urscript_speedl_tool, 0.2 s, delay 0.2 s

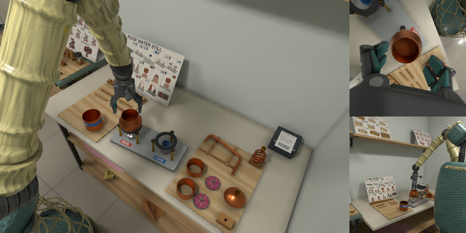R -175 701 711, -1 100 0, -100 -1 -9, 94. Base. Camera 913, 4 72 69, 100 -5 0

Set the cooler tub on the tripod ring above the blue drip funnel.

speedl(in_tool([-0.079, 0.196, 0.047, 0.01, -0.01, 0.12]), a=5)
rq_move(26)
set_base([0.000, 0.000, 0.00])
